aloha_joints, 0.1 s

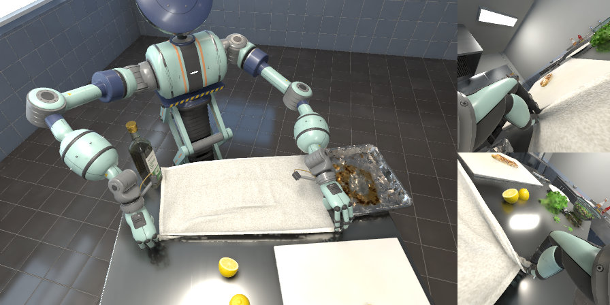R joints -53 124 33 100 79 -39 52, 583 -383 26, -10 1 -100, 99 -8 -10, 0, tips 17 39 125, 22 50 126, 7 49 126, -12 47 122. L joints 72 22 -75 55 23 -26 52, 840 136 31, 53 -10 -84, -82 18 -54, 0, tips 12 -39 123, 22 -51 126, 5 -53 126, -12 -47 121. Torso joints 379. Camera 1081 -341 842, -62 30 -72, 48 87 -5
[1.257, 0.382, -1.311, 0.965, 0.406, -0.448, 0.905, 0.00, 0.012, -0.039, 0.123, 0.022, -0.051, 0.126, 0.005, -0.053, 0.126, -0.012, -0.047, 0.121, -0.925, 2.157, 0.573, 1.744, 1.378, -0.681, 0.912, 0.00, 0.017, 0.039, 0.125, 0.022, 0.050, 0.126, 0.007, 0.049, 0.126, -0.012, 0.047, 0.122, 0.379]

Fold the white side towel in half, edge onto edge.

[1.259, 0.380, -1.313, 0.960, 0.412, -0.446, 0.902, 0.00, 0.019, -0.069, 0.109, 0.019, -0.033, 0.117, 0.005, -0.042, 0.120, -0.013, -0.048, 0.122, -0.927, 2.160, 0.575, 1.740, 1.380, -0.680, 0.909, 0.01, 0.019, 0.072, 0.108, 0.019, 0.031, 0.117, 0.005, 0.038, 0.120, -0.012, 0.048, 0.122, 0.379]
